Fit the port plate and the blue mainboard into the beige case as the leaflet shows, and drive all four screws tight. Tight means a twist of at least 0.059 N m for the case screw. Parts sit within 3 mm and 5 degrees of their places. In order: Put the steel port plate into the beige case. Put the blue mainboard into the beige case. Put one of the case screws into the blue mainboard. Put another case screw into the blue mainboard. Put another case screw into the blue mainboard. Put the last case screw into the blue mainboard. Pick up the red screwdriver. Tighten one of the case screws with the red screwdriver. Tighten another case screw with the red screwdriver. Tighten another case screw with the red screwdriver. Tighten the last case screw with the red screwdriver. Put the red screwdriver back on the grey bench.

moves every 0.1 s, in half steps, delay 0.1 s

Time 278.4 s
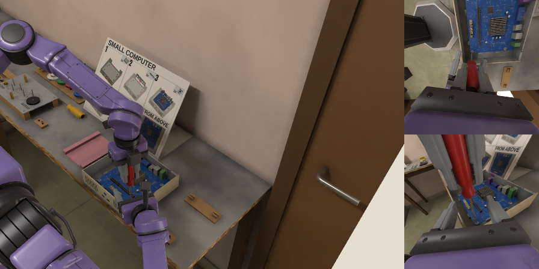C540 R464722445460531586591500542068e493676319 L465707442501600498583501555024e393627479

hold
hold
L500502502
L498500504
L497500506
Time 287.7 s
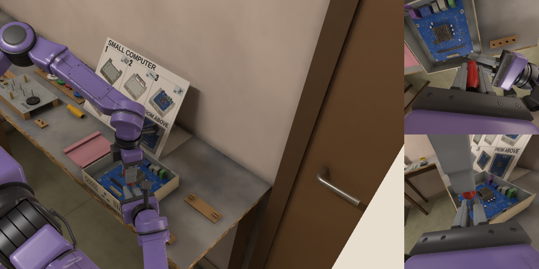C540 R464721445460531586591500542006e493675319 L465707443498600499542500409024e394627479

hold
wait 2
R498500500500500498500 L500498500500500500520
hold
R500498500 L500500500
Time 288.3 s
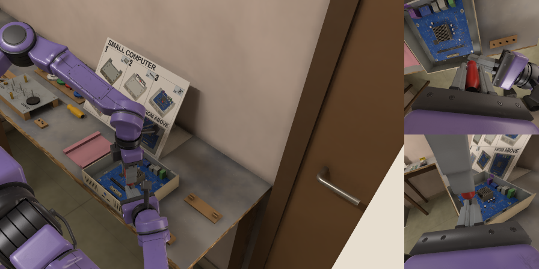C540 R464721445460531586591500542004e493675319 L465707443498600499542500409044e394627479

hold
L500486500
L500462500
L500428500
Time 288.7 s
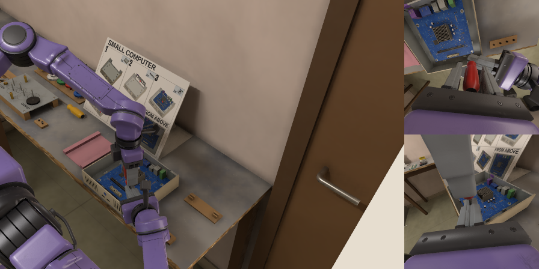C540 R464721445460531586591500542004e494675319 L465706443497600499542500409044e394627478

L498396500
L493382507
L484382519
R500488500 L466406543e448446515
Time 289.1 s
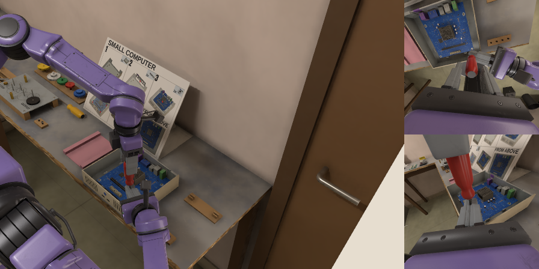C540 R464721445460531586591500542004e494675319 L465693443498600499542500409044e391621478

R500464500 L445436571
R500440500 L429464596502498498500
R500422500 L417486609502496496500
R506420505496500496500 L415502614507492493500
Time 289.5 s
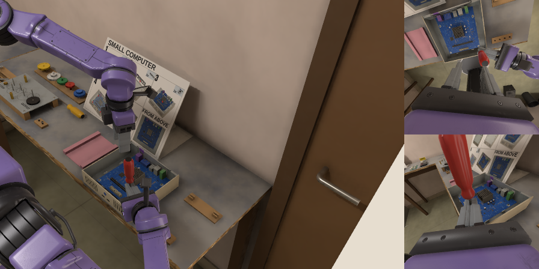C540 R464717444460531586591500542004e494672318 L458681452498600499542500409044e382614482

R519430508491498489500 L415516616509488489500
R541452516482496480500 L421526613514484483500
R568476523469496467500 L425536609516480479500
R594496529458496456500 L428542606518476476500
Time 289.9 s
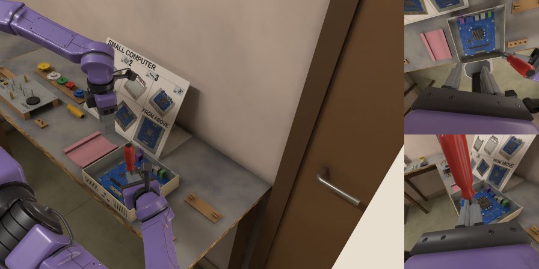C540 R467705446461538584590496544004e497663319 L444683471505600504548501412044e360614494

R615508533451496445500 L427548608521474474500
R631516537445494441500 L425550611523472472500
R637524537442492438500 L425550613523472472500
R637534535439488440500 L423550613523472470500
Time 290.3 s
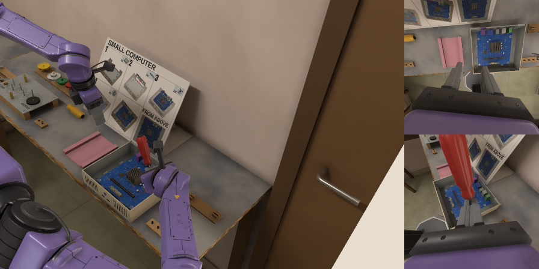C540 R484707451472567569585484550004e502665331 L433690488518597517560503420044e341618499

R635544533437486442500 L425548609523472472500
R633550533435482446500 L430544602521472472500
R633552533435480450500e513480654 L439538587518476478500
R632550531432478451500e501474659 L453530568514482481500
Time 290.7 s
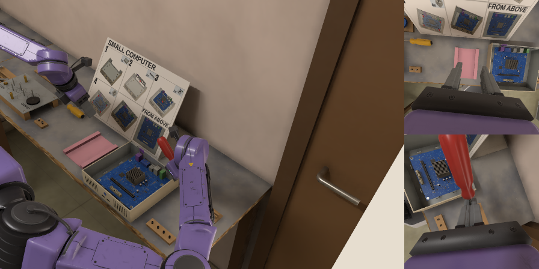C540 R505714456492591541575478563004e506664353 L421697505529590531572501430044e324625500

R632550531430476455500 L470518543
R630548529430476457500
R622546528433478461500 L495502508
R606546522443480466500 L500502502502498500500
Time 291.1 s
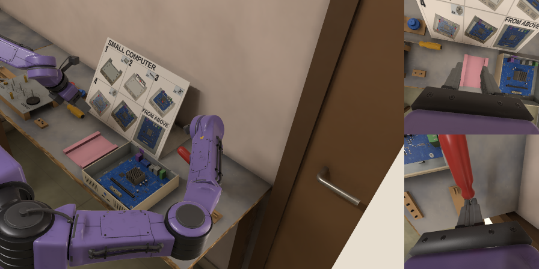C540 R525722461512599506562488577004e503659379 L416700512533587537576500435044e318628500

R579550518456484476500 L500500500
R551560511471488483500
R526572504
R510578501
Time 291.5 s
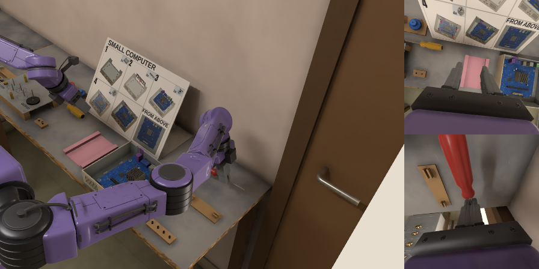C540 R538730464525596484556499583004e493661397 L416700512532587538576500435044e319628500

R502572500
R498558500
R498542500
R498530500
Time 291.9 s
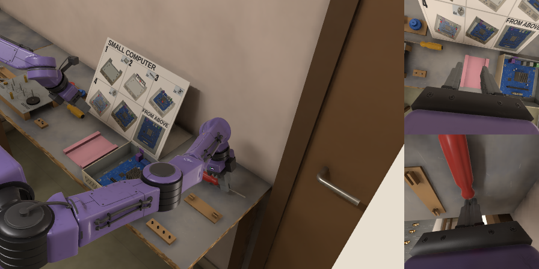C540 R539740464526595483555500584004e490666400 L416700512532587538576500435044e319628500

R498518500
R500510500
hold
hold
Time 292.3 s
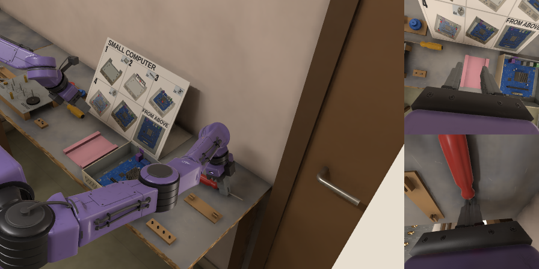C540 R539743464526595483554500584004e489668401 L416700512532587538576500435044e319628500

hold
R500502500500500500524
hold
hold
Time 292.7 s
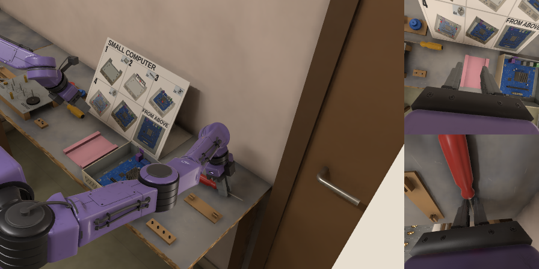C540 R539743465526595483554500584027e489668401 L416700512532587538576500435044e319628500

hold
R500496498
R500476498
R498454498500500500512
R496428496
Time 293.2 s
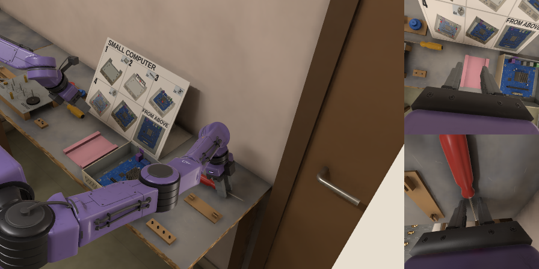C540 R539741464526595483554500584028e489667401 L416700512532587538576500435044e319628500

R493414487
R487406471
R480404456e553444429
R475406443e550444416
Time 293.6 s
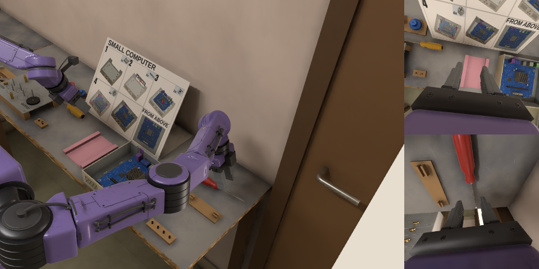C540 R537727461527595484554499584040e497658392 L416700512532587538576500435044e319628500

R471412441e542450422 Le502494500
R475424447e529458432
R480442458
R486464475498500502500
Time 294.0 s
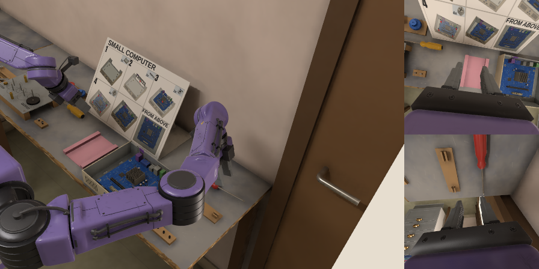C540 R534715454527595484554499584040e502652382 L416700512532587538576500435044e319627500

R493480487
hold
hold
hold
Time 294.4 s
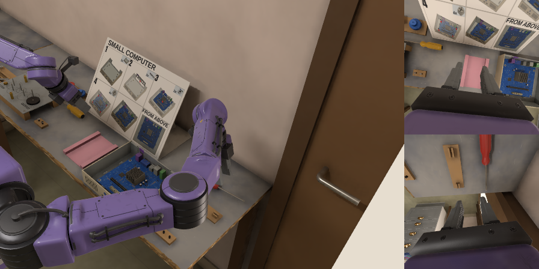C540 R533712451526595483554500584040e503649379 L416700512532587538576500435044e319628500

hold
hold
hold
hold
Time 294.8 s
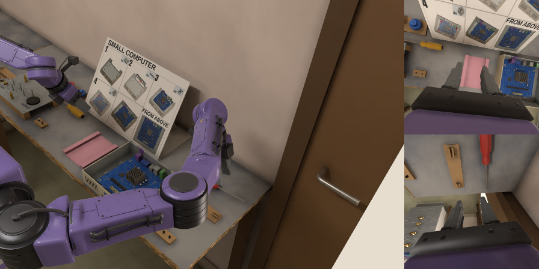C540 R532712451526595483554500584040e503649379 L416700512532587538576500435044e319628500

hold
hold
hold
hold
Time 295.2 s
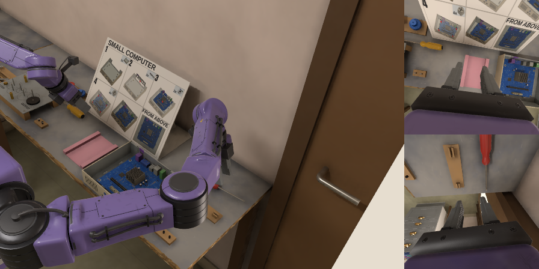C540 R533712451526595483554500584040e503649379 L416700512532587538576500435044e319628500

done
